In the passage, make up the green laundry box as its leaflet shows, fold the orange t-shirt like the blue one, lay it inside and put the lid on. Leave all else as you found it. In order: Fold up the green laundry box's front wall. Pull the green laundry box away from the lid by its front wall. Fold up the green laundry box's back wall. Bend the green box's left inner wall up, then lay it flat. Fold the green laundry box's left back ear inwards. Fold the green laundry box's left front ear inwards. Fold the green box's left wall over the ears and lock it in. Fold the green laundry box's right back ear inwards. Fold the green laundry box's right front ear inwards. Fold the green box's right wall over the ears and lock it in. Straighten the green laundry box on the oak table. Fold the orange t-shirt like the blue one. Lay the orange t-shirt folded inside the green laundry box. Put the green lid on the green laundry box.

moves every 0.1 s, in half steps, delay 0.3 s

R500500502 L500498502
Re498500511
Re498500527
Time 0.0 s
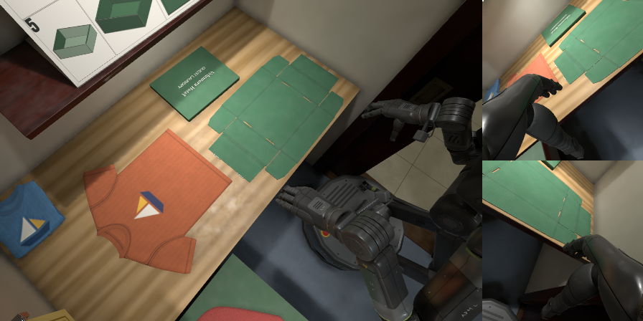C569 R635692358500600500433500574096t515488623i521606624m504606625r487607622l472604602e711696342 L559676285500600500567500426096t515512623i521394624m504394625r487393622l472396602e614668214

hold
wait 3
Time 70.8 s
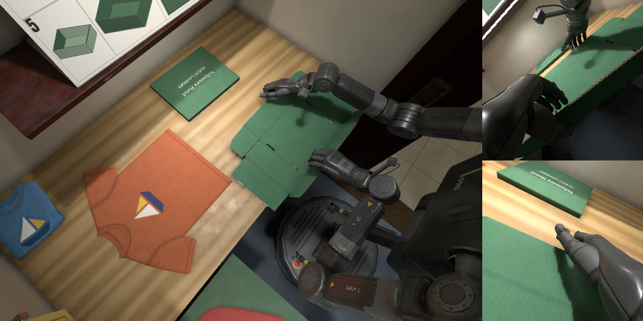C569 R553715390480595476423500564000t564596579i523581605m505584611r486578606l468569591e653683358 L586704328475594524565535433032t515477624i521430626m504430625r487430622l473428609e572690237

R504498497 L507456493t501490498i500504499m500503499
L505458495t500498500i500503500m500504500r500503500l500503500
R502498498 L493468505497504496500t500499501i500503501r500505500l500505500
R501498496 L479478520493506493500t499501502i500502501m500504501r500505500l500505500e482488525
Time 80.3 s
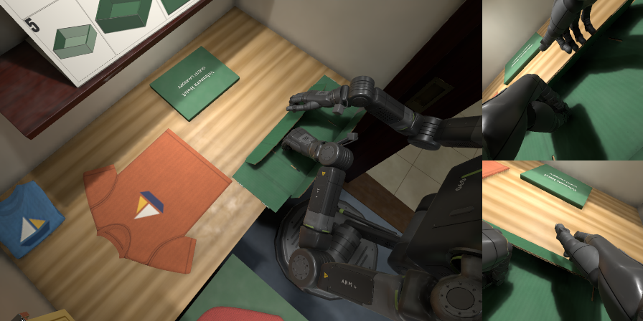C569 R574707373480595477423499563000t564596579i523581605m505584611r486578606l468567591e674690352 L567712347493599510557512419000t511456624i521453625m504448626r487449622l472447609e565685248

R505518495495502497500
R507520493
R496502503500500500500
R496502503498502498500
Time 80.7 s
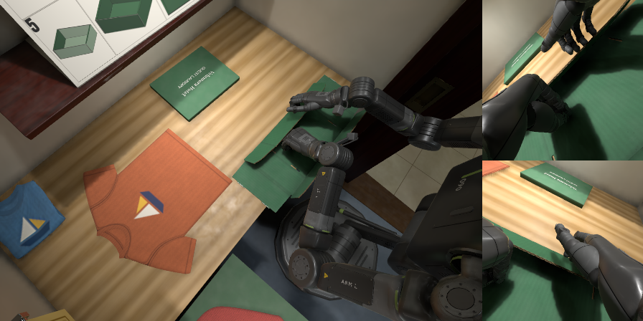C569 R575708372480595477423499563000t564596579i523581605m505584611r486579606l469568590e674690352 L567712347493599510557512419000t511456624i521453625m504448626r487449622l472447609e565685248

R496502503
R500506500496502499500
hold
Rl499499500
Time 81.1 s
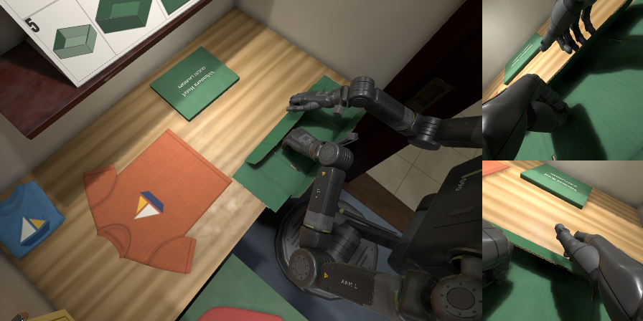C569 R574707372480595478423499563000t564596579i523581605m505584611r486578606l468568591e674690352 L567712347493599510557512419000t511456624i521453625m504448626r487449622l472447609e565685248

R498508502498502498500
hold
hold
Rl499499501
hold
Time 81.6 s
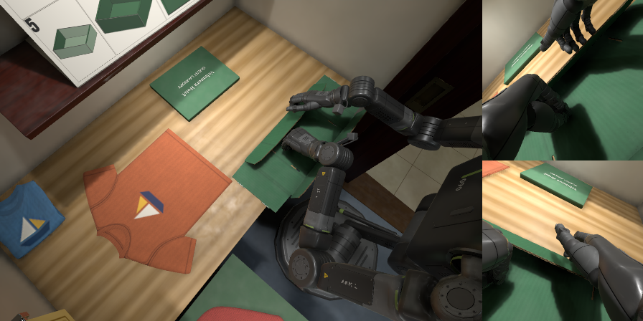C569 R574707372480595477423499564000t564596579i523581605m505584611r486578606l468568591e674690352 L567712347493599510557512419000t511456623i521453625m504448626r487449622l472447609e565685248

hold
R500508500496502499500
Rl499500500
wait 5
Rl499500501
hold
hold
R495504505498500498500
R488498510
R479494518
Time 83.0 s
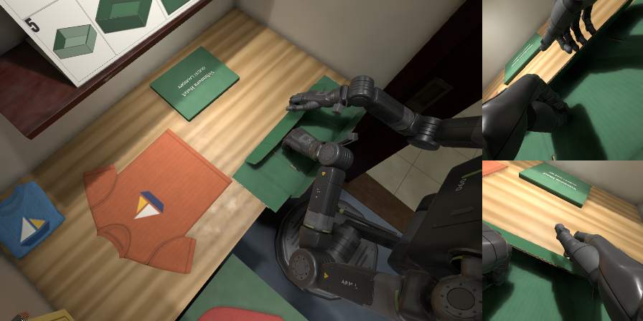C569 R574707373480595476423500564000t564596579i523581605m505584611r486578606l468568591e673690352 L567712347493599510557512419000t511456623i521453625m504448626r487449622l472447609e565685248

R473490523
R468492526
R466496528l500500499
R464502528
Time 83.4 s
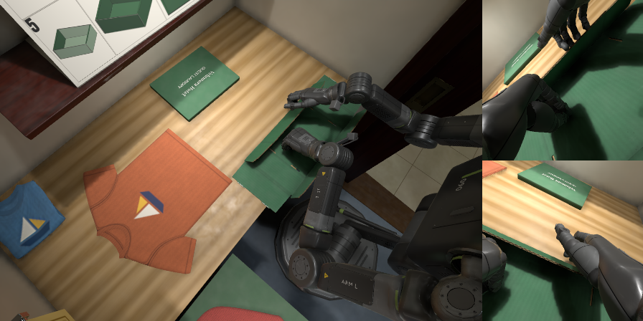C569 R571706375481595476423501564000t564596579i523581605m505584611r486578606l467568592e671689353 L567712347493599510557512419000t511456623i521453625m504448626r487449622l472447609e565685248

R466506528
R468510526l501500500
R470512525
R475500520
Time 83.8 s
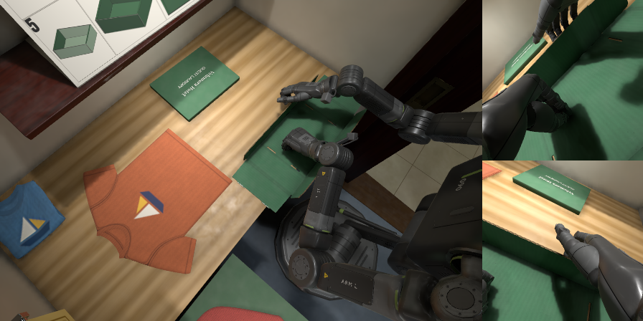C569 R565705380481595475423501564000t564596579i523581605m505584611r486578606l467569591e665687356 L567712347493599510557512419000t511456623i521452625m504448626r487449622l472447609e565685248

R478482516
R480470514
R480466514500498500500
R488468510506494497500
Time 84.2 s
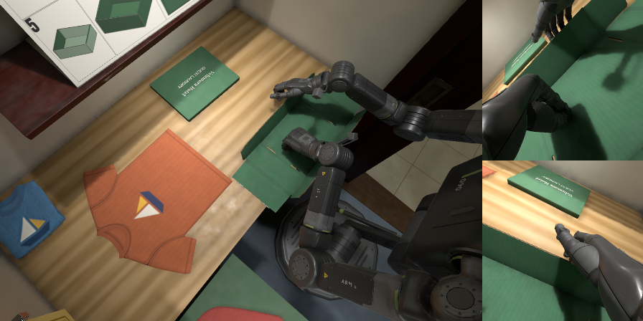C569 R560706384481595475423501564000t564596579i523581605m505584611r486578606l468569591e659685358 L567712347493599510557512419000t511456623i521452625m504448626r487449622l472447609e565685248

R493470507511488494500
R499472506513484492500
R499472508512482490500
R499472508512484490500
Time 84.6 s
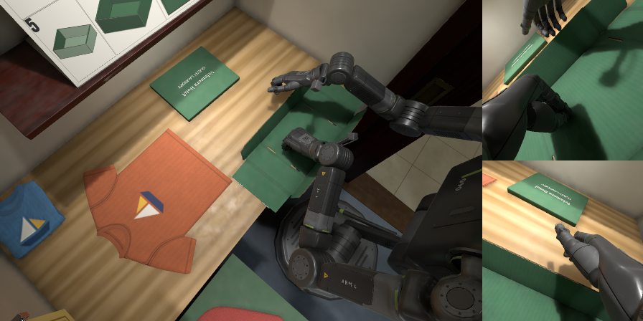C569 R558699386483596477422500562000t564596579i523581605m505584611r486578606l468569591e655682360 L567712347493599510557512419000t511456623i521452625m504448626r487449622l472447609e565685248

R497474507512484490500
R499482504509488494500
R498494502
hold
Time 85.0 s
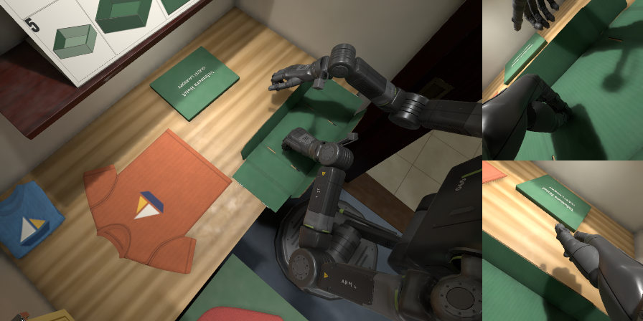C569 R558693387491598485415500553000t564596579i523581605m505584611r486578606l468569591e653678365 L567712347493599510557512419000t511456623i521452625m504448626r487449622l472447609e565685248

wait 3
R495504505
R493506505
R495504505
hold
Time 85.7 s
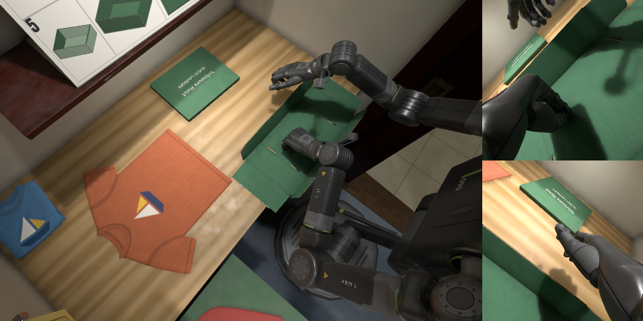C569 R558692387493599487413500549000t564596579i523581605m505584611r486578606l468569591e652676367 L567712347493599510557512419000t511456623i521452625m504448626r487449622l472447609e565685248

hold
Ri500502501m500501500
Rt499502499i501515507m500508504r500503502
Rt496505497i502538506m500530509r499518508l499507505 Lt504492498
Rt495505496i503552494m500553501r498539508l496525509
Rt492506497i503541488m499554488r497552496l494540503
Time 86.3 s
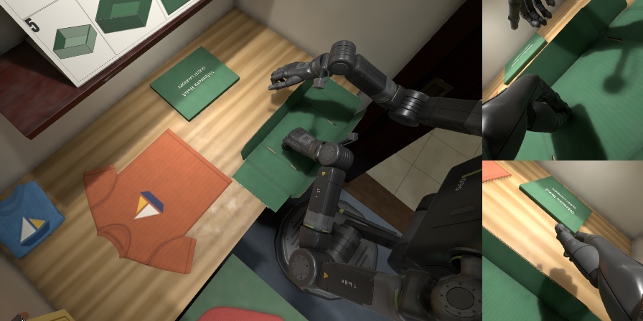C569 R558692388493599487413500549000t564596579i523581606m505584611r486578606l468569591e652676367 L567712347493599510557512419000t511456623i521452625m504448626r487449622l472447609e565685248

Ri502523486m500536483r498540488l494540492 L494532499t504493498
Rm500516488r498523486l496525488
Rt498501499i500504496r499509492l498512490 Lt504494498
Rr499505496l499506495 Li500501499m500503499
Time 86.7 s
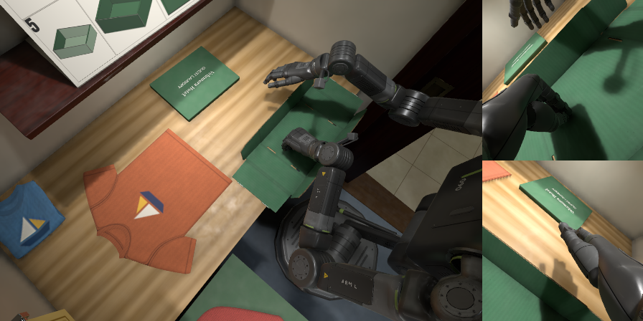C569 R558692388493599487413500549019t559602576i526634605m505637614r484619614l465595600e652676367 L567712347493599510557512419000t511456624i521452625m504448626r487449622l472447609e565685248

Rr500503497 L493524497t504496498i500498500m500501499r500498500l500499500
Rr500503498l500501499 L493508497t503507501i501489502m499491501r500490501l499492501
Rl500501499 L493492495t503520501i502478502m499481501r500482501l499482501
Rl500501498 L493474495t502526501i502476501m499477500r500480500l499480500
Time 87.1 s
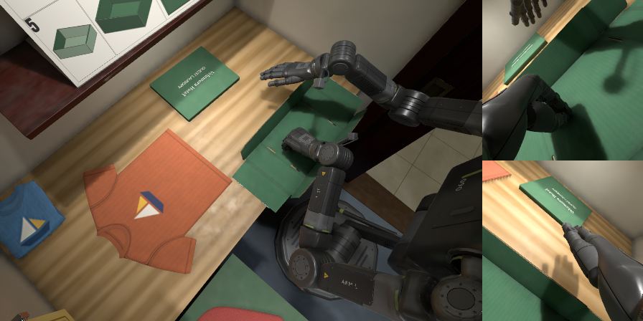C569 R558692388493599487413500549029t555604574i527644597m505653603r482642600l460622586e652676367 L567712347493599510557512419000t511457623i521452625m504449626r487449622l472447609e565685248

L497460494t501525500i500481499m501485499r500487499l501486499
L499454494t500511499i499490498m501493499r500492499l502492499
L499462496t500502500i499496499
Rl499502498 L500478498t501498501i499499500
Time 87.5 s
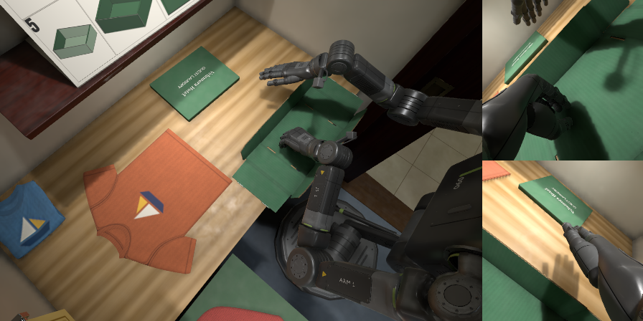C569 R558693388493599487413501549029t555604574i527644597m505653602r482645598l460623586e652676367 L566710347494599508557510419025t514472624i523434627m503431626r487432623l471431611e564685248

Li499500500
hold
Rl500501498
L501496496
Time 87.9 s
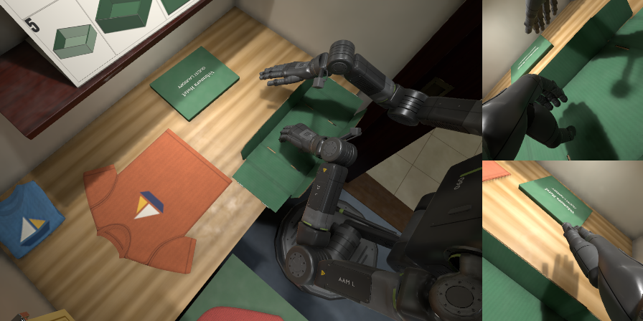C569 R558692388493599487413500549029t555604574i527644597m505653602r482645598l460622587e652676367 L566703346493599509557511419043t515483624i522424626m504424625r487425622l473423610e563683250

R505496491502492500500l500499500 L501482484505502503500
R509496482504482499500l500499501 L499466470509504505500
R512494478504476497500 L499454458511506506500
R512494476504474497500 L499452456511506506500e479492459
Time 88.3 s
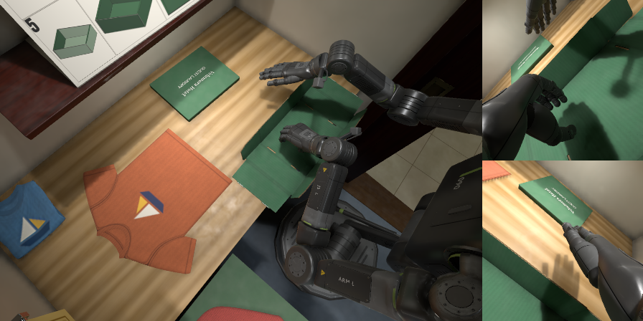C569 R558693388493599487413501549029t555604574i527644597m505653602r482645598l460624584e652676367 L566703346494599509557511419042t515482625i521425626m504424625r487424622l473423610e563683250

R510492476504474499500 L499454458511504506500e479490459
R510494476504474499500 L499456458512504508500e481492459
R512494478504476499500 L494464452512504508500
R512496478504476499500 L489474447514504508500
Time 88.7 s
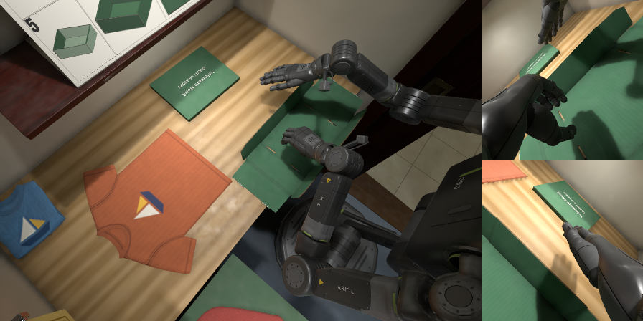C569 R560692385496599489407501537029t555604574i527644597m505653602r482645598l460623585e654676368 L565695340490598516554518418042t515482625i521425626m504424625r487424622l473423610e560683242

R512494478504476499500 L486482443514502510500
R512494476504474499500 L488486443514502510500
R512498474504474499500 L486484443516502509500
R511504470504474497500 L486484443515502508500
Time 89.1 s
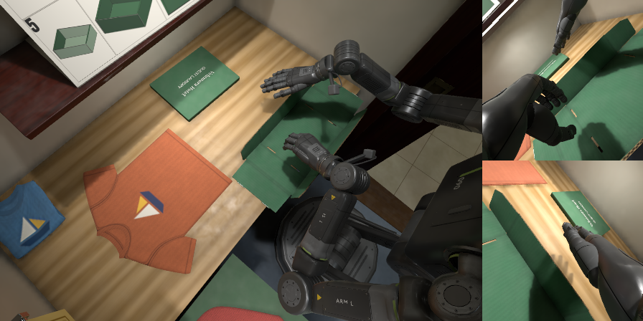C569 R562691381498600491402500520029t555604574i527644597m505653602r482645598l460623585e656676369 L564688331485596524551528419042t515482625i521425626m504424625r487424622l473423610e556681232

R510506464504476497500 L486486443516502509500
R510506464504476497500 L487486445516502509500
R510506464502474498500 L486494443516504509500
R510508466502474498500 L484502444515502508500e508448401
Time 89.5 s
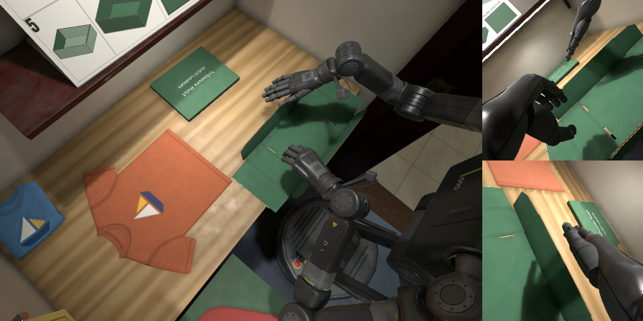C569 R564691376501600494400501502029t555604574i527644597m505653602r482645598l460623585e658675370 L561685320480592534547540421042t515482625i521425626m504424625r487424622l473423610e556679215

R510506466502476498500 L484510444514502508500
R512506465504476497500 L484510444514502510500
R512508463504474497500 L484512444516502509500
R510508466504474497500 L484510444516502509500
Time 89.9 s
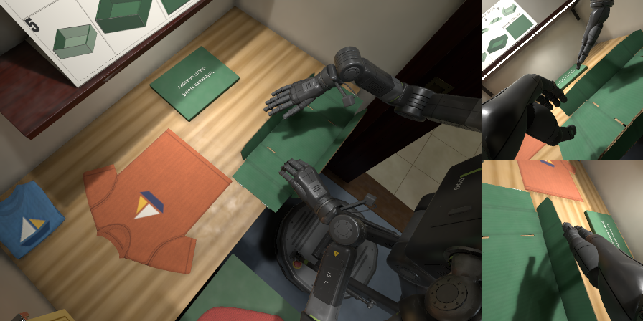C569 R566693369503600497401502485029t555604574i527644597m505653602r482645598l460623585e658675370 L558684309475586544543551426042t515482625i521425626m504424625r487424622l473423610e557671196

R510508466502474498500 L484512444515502508500
R510506466502476498500 L485514446516502509500
R510506466504476497500 L490532463518502509500e548486457
R510508466504476497500 L497552480520502511500e569530478
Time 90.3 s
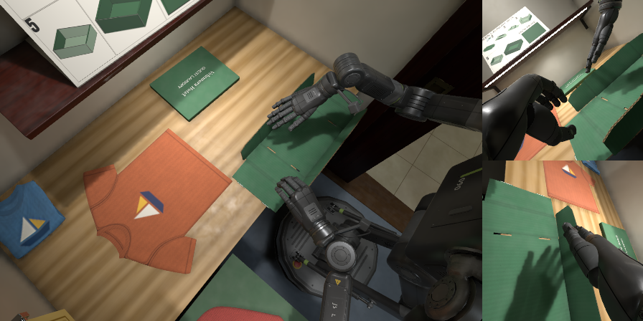C569 R568694362505600500405505468029t555604574i527644597m505653602r482645598l460623585e658676370 L554686298471579553539561431042t515482625i521425626m504424625r487424622l473423610e561659178

R505524471502478498500 L500566490522500512500e582558494
R500540478502480498500 L501570494520498513500e566554505
R497550482502482498500 L504568501514500508500e537544516
R495552485502484498500 L508562509
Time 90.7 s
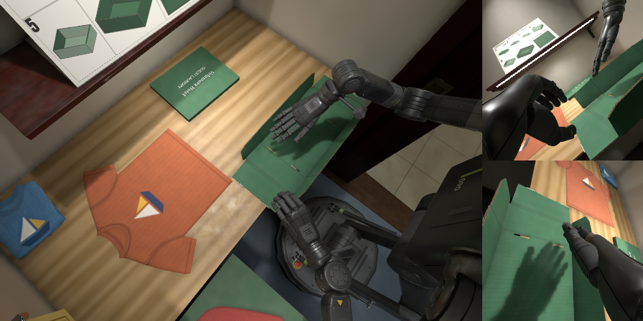C569 R570696355507600504412507453029t555604574i527644597m505653602r482645598l460623585e658676370 L552691291467570563533571438042t515482625i521425626m504424625r487424622l473423610e571656169

R495554485502484498500 L508560511
R497550484502484498500 L508558511
R498532490 L506538509
R499514496500496500500 L505516505
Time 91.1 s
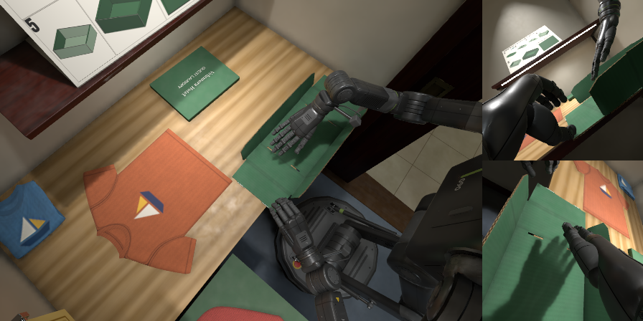C569 R570705350508600506419509442029t555604574i527644597m505653602r482645598l460623585e657677367 L552705290463562570529579446042t515482625i521425626m504424625r487424622l473423610e580665172

hold
L500500500
hold
hold
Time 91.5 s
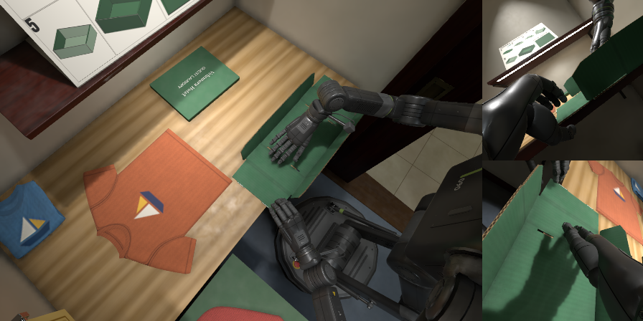C569 R569712348508599507424511436029t555604574i527644597m505653602r482645598l460623585e656679366 L553713292463561570529579446042t515482625i521425626m504424625r487424622l473423610e581669175

hold
hold
R504498501 L501498504
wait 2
R500498502
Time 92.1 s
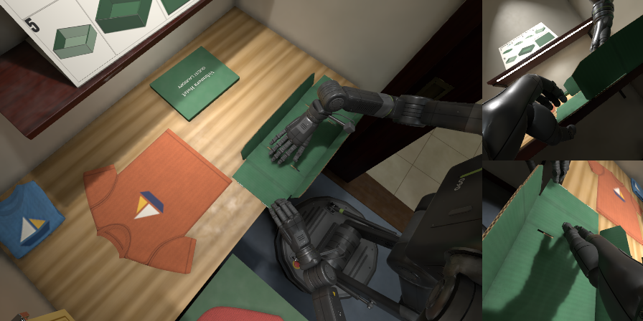C569 R569712348508599507424511436029t555604574i527644597m505653602r482645598l460623585e656679366 L553713292463562570529579446042t515482625i521425626m504424625r487424622l473423610e581669175

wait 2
R500500502
R500504502
R500506502
R500508502
R500508502
